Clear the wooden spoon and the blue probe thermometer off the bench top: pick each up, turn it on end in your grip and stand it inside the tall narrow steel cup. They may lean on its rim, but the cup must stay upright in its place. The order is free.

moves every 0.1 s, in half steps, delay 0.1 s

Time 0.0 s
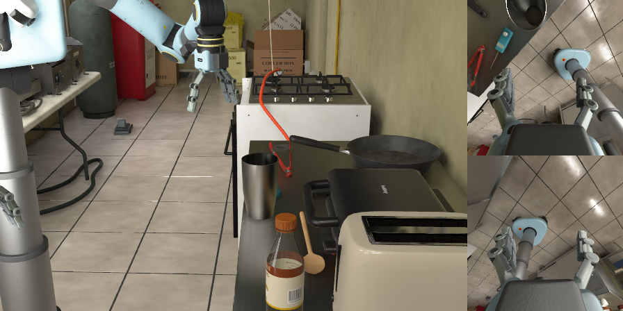C519 R396603455499600501426500432104e345572509 L485585592500600500427500432104e456557662

hold
L508504500500496500500
L520512500500492500460
L535522501498484502460
L547528499497474504460
L559532500497462504460
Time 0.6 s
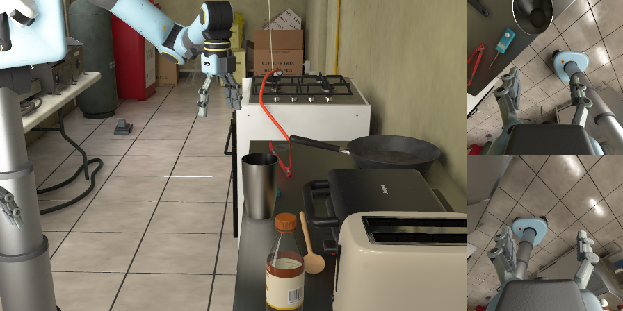C519 R396603455499600501426500432104e345572509 L490588593499600499432499426080e456557661

L570536496495452503460
L578540495493444505471
L581538494493438507500
L579534493493434507500
L573530492493432507500
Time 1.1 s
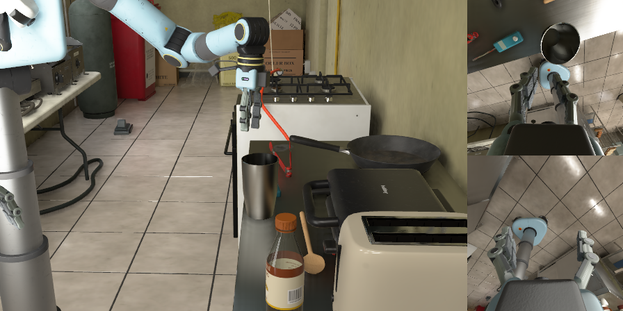C519 R397603455500600500426500432104e345572509 L508598591494600493472491404030e459558655

L567528489492430509500
L561524490492430509500
L555522489492432509500
L551520488492432509500
L547520487492432511500
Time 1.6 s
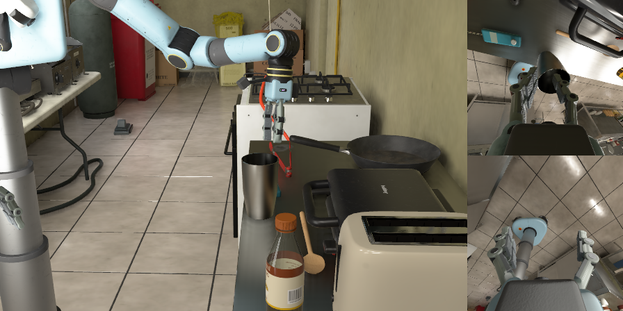C519 R397603455500600500426500432104e345572509 L524605589492598482532486406030e463558646

L545520489492432511500
L541522488494432511500
L537522487493432513500
L531524488493432513500
L527526487493432513500
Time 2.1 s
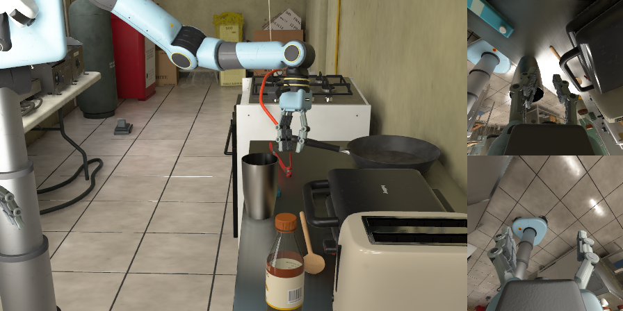C519 R397603455499600500426500432104e345572509 L535611585494596472580488441030e466556638

L523530488493436513500
L516532489496442511500
L512534492496450509500
L505532493498456510500
L501530496498468508500
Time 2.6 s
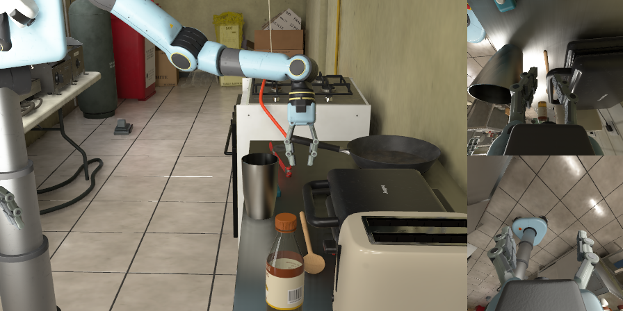C519 R397603455499600501426500432104e346572509 L539619583499594466599497488030e466556634

L501526496499482504500
L500518500500492500500
hold
L498500500
R498498502
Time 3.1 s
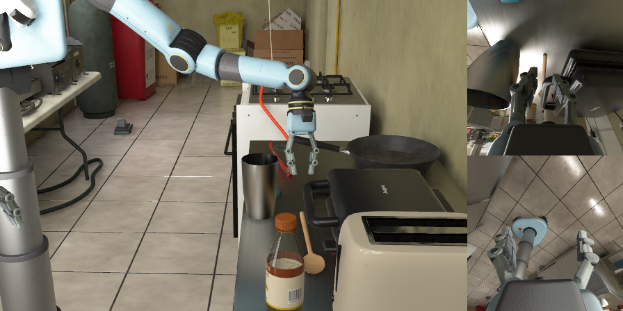C519 R397603455499600501426500432104e345572509 L539624582500594466600500501030e466557632

hold
hold
R500506500 L500504500
R500520500e500518500 L500518502e500518500
R500538500e500536500 L500536500e500536500
R500552500e500548502 L498552500e500548500
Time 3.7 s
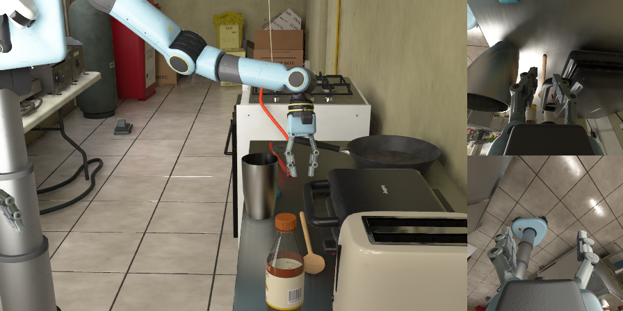C519 R396606455500600501426500432104e345573509 L539626582500594466600500500030e466558631

R500552500e498548502 L500552500e501546496
R500548500e498546502 L500548500e500544498
R500544500e500546500 L500542500e500544500
R500538500e500544498 L498536500e499546504
R500524500e502538498 L500526502e500540508
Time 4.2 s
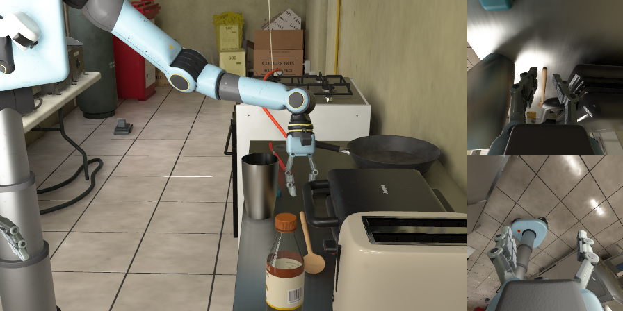C519 R397618455499600501426500432104e345585509 L539639582500594466600500500030e466570631

L500510502
hold
hold
hold
hold
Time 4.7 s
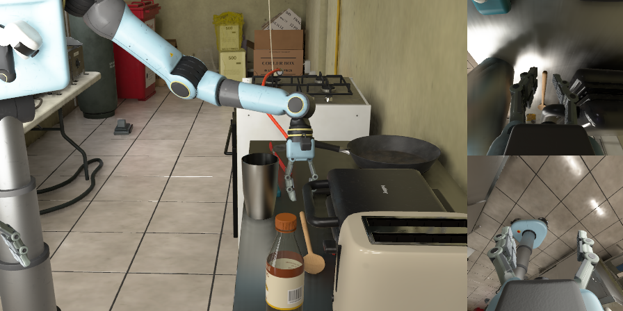C519 R397620455500600500426500432104e346589509 L539641582500594466600500500030e466575632

L499512485494500501500
L497522473488500500500
L496528467486500499500
L500526469490500500500
L500520478494500501500
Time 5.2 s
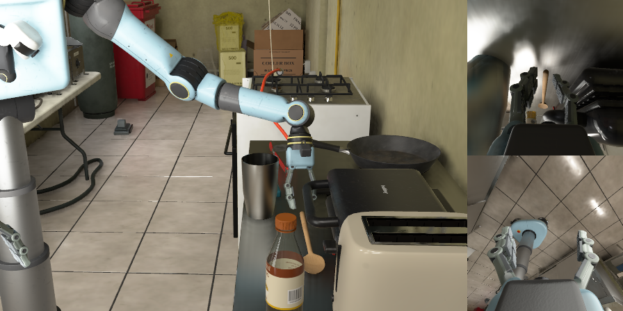C519 R397620455499600501426500432104e346589509 L539646577500591459600500500030e466575629

L499512485
L499506494
hold
hold
L500504498500500500478
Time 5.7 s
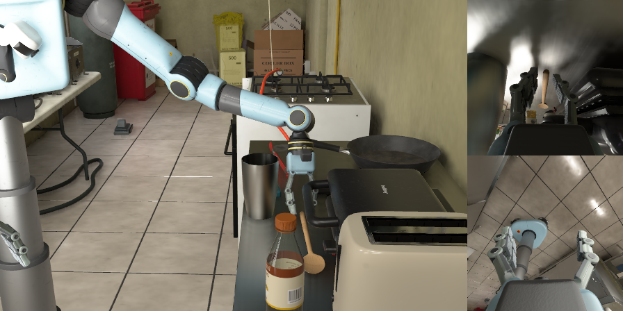C519 R397620455500600500426500432104e346589509 L539647574499591458600501500029e467574625

hold
R500500500
hold
L500504500
hold
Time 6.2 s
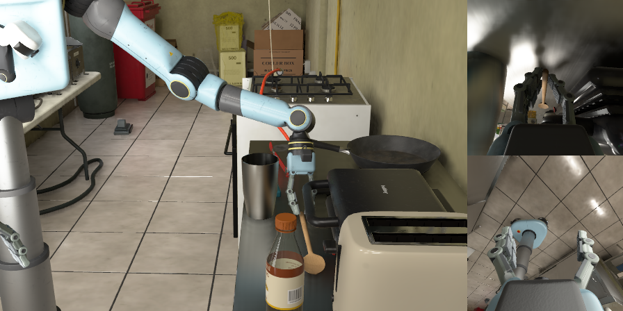C519 R396620455500600501426500432104e346589509 L539647574499591458600501500012e467574624

R500500500
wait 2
L499500514
L500496531
L499496555
L500494571
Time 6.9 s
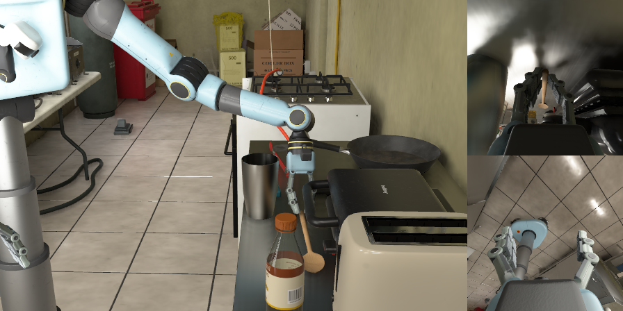C519 R397621455499600501426500432104e345589509 L539647576500591458600501500012e466575627

L499498577
L499498567
L499502547
L500502529500500500522
L499502514
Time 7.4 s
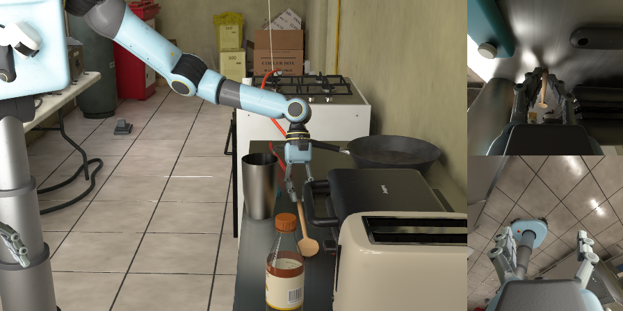C519 R397620455500600501426500432104e345589509 L539647593500590457600500500012e465575640

hold
hold
hold
hold
L498498498502500498500
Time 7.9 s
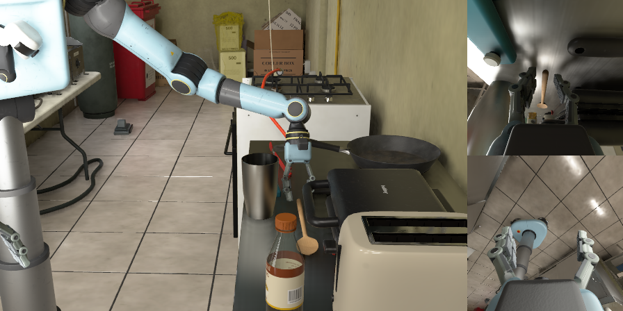C519 R396620455499600501426500432104e345589509 L539647594500590457600501500034e465575641

L498494487515500499500
L498492477527500499500
L500492467535500501500
L501496465539500500500
L502500468537500499500
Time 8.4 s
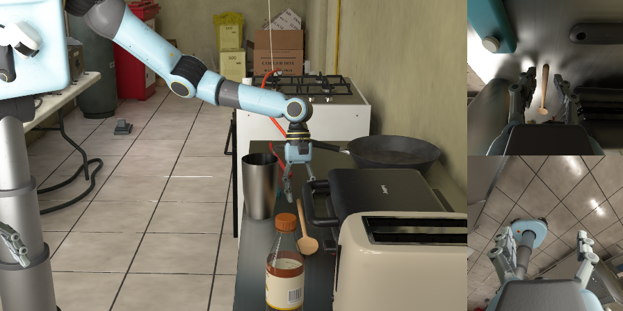C519 R396620455499600500426500432104e346589509 L539646591500596472600500500034e465575634

L501502474531500500500
L499500485518500500500
hold
hold
L500500500
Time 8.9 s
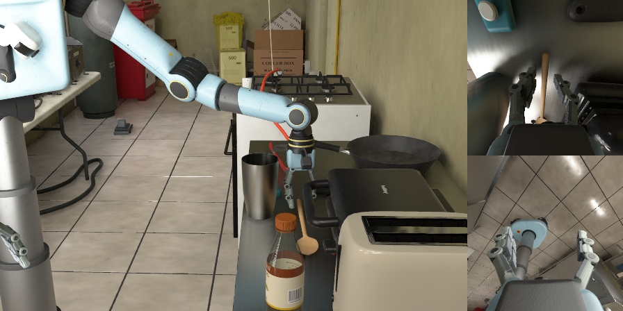C519 R397621455499600501426500432104e346589509 L539646585500600493600500500034e467574621

hold
hold
L496506499500502500500
L494512499
L496512499500502500500
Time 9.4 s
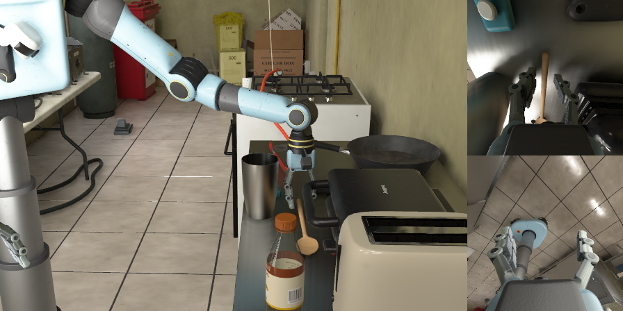C519 R396621455499600501426500432104e345589509 L539647585500600493600500500034e467574620

L498508500
hold
hold
L500498500500500500466
hold
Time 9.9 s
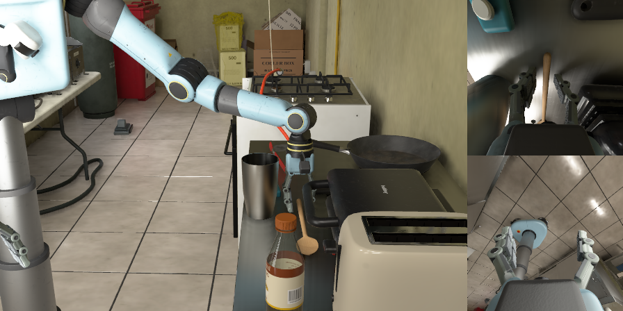C519 R397620455499600501426500432104e346589509 L538649585500600493600500499034e466574620

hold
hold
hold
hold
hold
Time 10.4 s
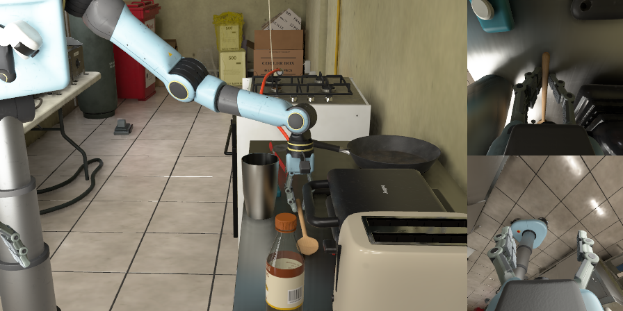C519 R397620455499600501426500432104e346589509 L538649585500600493600500499012e466574620

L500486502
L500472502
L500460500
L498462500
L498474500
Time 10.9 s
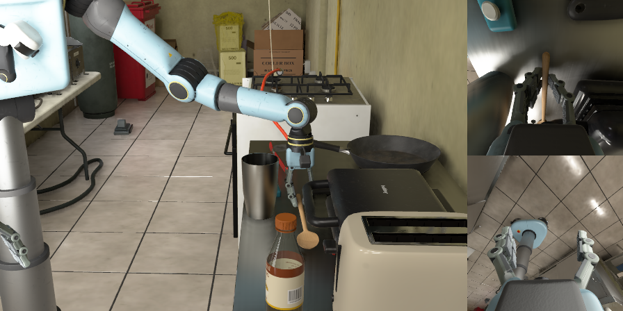C519 R397620455499600501426500432104e346589509 L539644585500600493600500499013e466575622

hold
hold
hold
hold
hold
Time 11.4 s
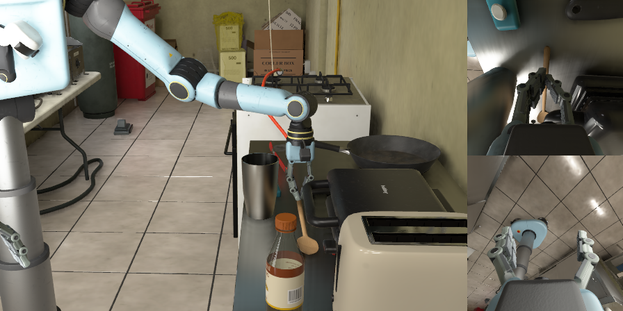C519 R397620455499600501426500432104e345589509 L538641585500600493600500499000e466575623

L500498500500500500534
hold
hold
hold
hold
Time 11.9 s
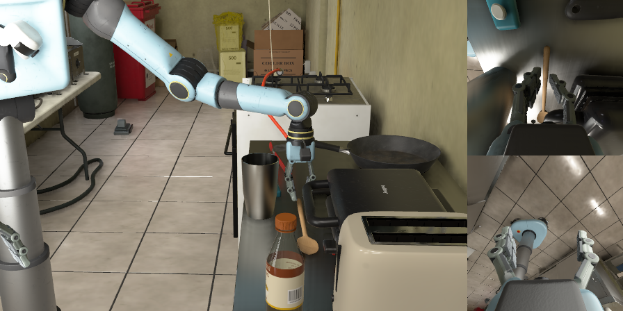C519 R397620455499600501426500432104e345589509 L538641585500600493600500499024e466575623

hold
hold
L498510500504500499500
L499526496510500500500
L499536494510500500500
L501536494
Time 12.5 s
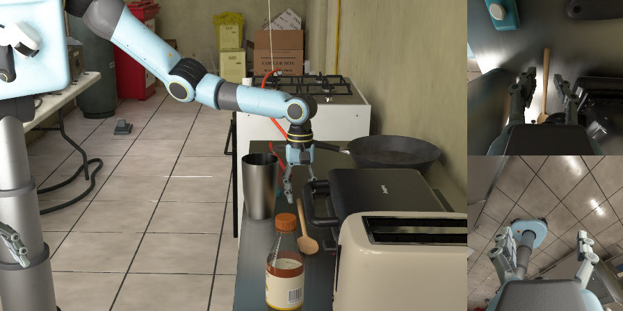C519 R396620455499600500426500432104e346589509 L538643585500600496600500499034e466574620

L500528500
L498518500
hold
L500504500
hold
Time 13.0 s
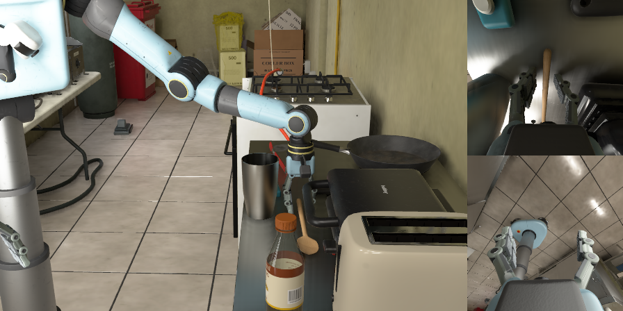C519 R396620455500600501426500432104e346589509 L538649584500600498600500499034e467573616

hold
L498504500500500500466
hold
hold
L500504500
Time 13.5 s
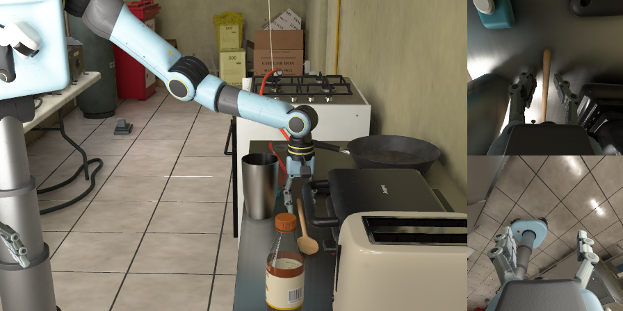C519 R396620455500600501426500432104e345589509 L538649584500600499600500499034e467572615

hold
hold
L502504500498500498500
hold
hold
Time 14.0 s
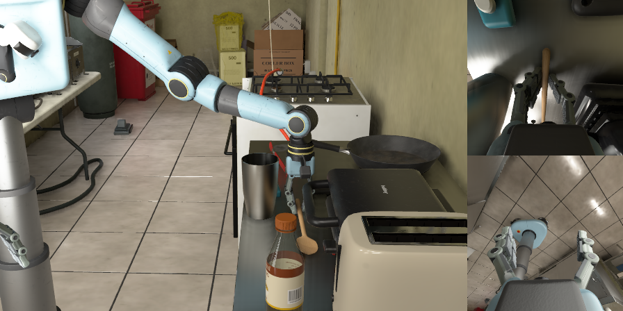C519 R396620455500600501426500432104e345589509 L538649584499600499600501499012e467573615

L502498500
L502486500
L502474502
L499466504
L497468504
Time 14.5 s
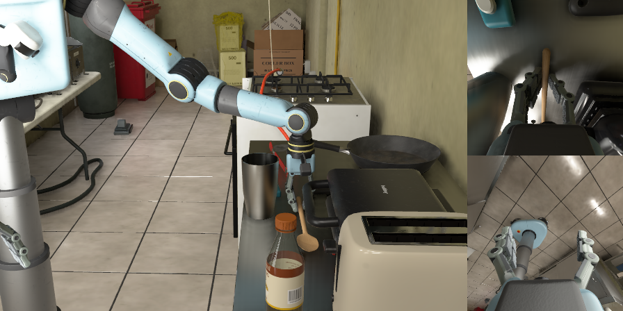C519 R397621455499600501426500432104e346589509 L539647584500600499600500499011e467574617

L497476504
L499486504
L500492502
hold
hold
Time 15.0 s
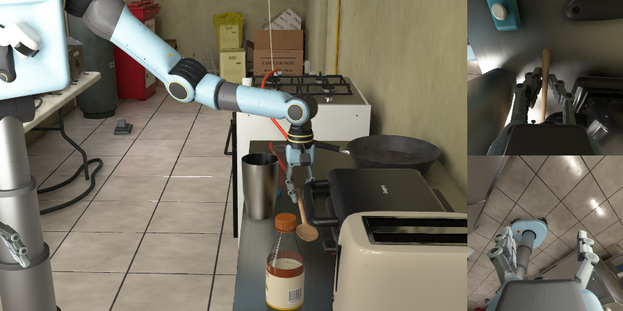C519 R397620455499600501426500432104e345589509 L538642585500600499600500499011e466574620

hold
L497498505500506500500
L492494511500512498500
L491486515500520498500
L491478515503524496500
L496464509505530493500
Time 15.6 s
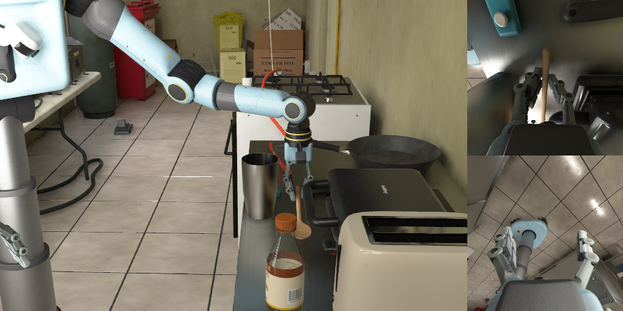C519 R397621455499600501426500432104e346589509 L537641586501600499600499491011e465576623

L499450506506536491500
L502436502506538489500
L504428499507536485500
L507422495510532482500
L508414489510532480500
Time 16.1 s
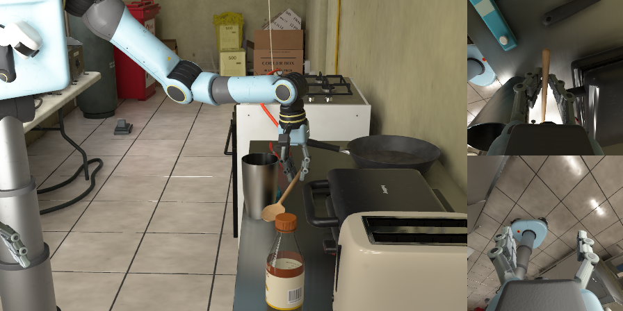C519 R397620455499600501426500432104e346589509 L537628588511599503592491462011e463578630

L509410487513530478500
L511406488515528476500
L511404486515524474500
L509404485515524474500
L505406485518522473500
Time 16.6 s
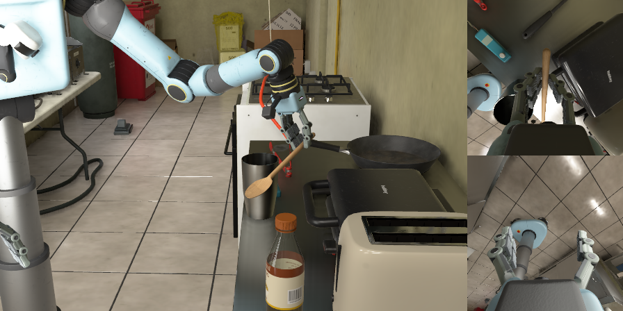C519 R397620455499600501426500432104e346589509 L540605585532594509576480438011e464577630

L503406484520520471500
L501408486522516472500
L498412487524514472500
L496414491524512470500
L494418491524512470500
